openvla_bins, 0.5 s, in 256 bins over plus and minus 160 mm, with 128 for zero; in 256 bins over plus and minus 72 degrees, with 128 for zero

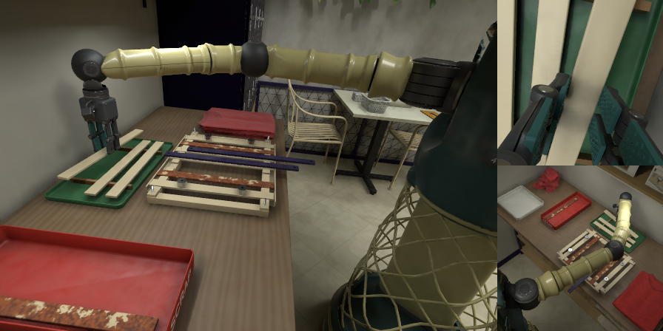R -438 -64 811, -8 86 49, -98 -17 14, 31. Base. Camera 457, 8 -87 -49

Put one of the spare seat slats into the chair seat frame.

193 126 124 125 157 145 49 128 128 128
